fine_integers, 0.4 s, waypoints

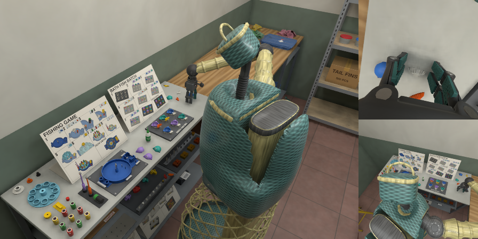R 659 -328 23, -1 0 -100, -35 94 0, 61. Camera -512 903 1137, 57 -55 -61, -67 -74 3
65933,-32768,2339,5608,-30803,-16,6092

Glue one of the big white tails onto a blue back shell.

65810,-32737,1552,5499,-30934,-51,6090
